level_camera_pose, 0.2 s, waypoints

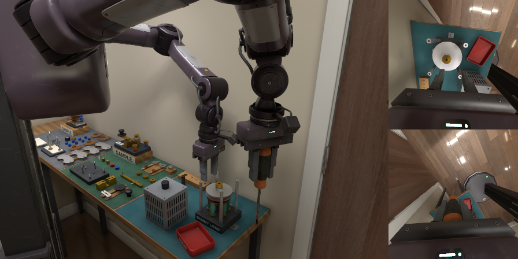R 143 314 548, 0 100 0, -94 0 -34, 29. L 42 469 819, 0 100 0, -65 0 -76, 42. Base. Camera 647, 0 36 93, 100 1 0
R536578387500600500406500466029 L511617455500600500435500424042 B500500500

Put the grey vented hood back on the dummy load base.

R536578387500600500406500466000 L506617455500600500472500404042
